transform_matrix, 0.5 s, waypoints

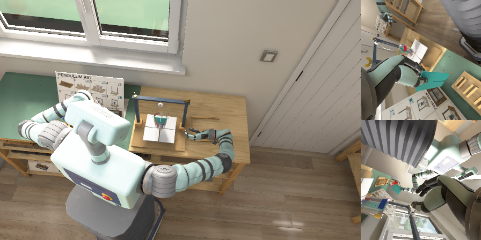R 439 -194 258, 25 93 -26, -88 33 33, 22, tips 12 22 104, 20 56 105, 5 57 105. L 326 281 237, 19 22 -96, -29 94 16, 0, tips 13 -34 104, 20 -46 105, 6 -47 105. Base. Camera -264 -364 1486, 51 16 -84, 41 -91 7
right matrix: -0.392 -0.885 0.252 0.439 -0.143 0.329 0.933 -0.194 -0.909 0.330 -0.255 0.258; gripper: 0.022; thumb: 0.012 0.022 0.104; index: 0.020 0.056 0.105; middle: 0.005 0.057 0.105
left matrix: -0.936 -0.293 0.193 0.326 -0.250 0.943 0.218 0.281 -0.246 0.156 -0.957 0.237; gripper: 0.000; thumb: 0.013 -0.034 0.104; index: 0.020 -0.046 0.105; middle: 0.006 -0.047 0.105
base: 0.000 0.000 0.000

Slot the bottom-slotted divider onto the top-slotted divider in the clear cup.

right matrix: -0.392 -0.885 0.251 0.439 -0.141 0.328 0.934 -0.195 -0.909 0.330 -0.254 0.258; thumb: 0.013 0.022 0.104; middle: 0.006 0.057 0.105
left matrix: -0.938 -0.288 0.195 0.356 -0.247 0.946 0.209 0.167 -0.244 0.148 -0.958 0.265; gripper: 0.001; thumb: 0.013 -0.037 0.104; index: 0.020 -0.044 0.105; middle: 0.006 -0.045 0.105
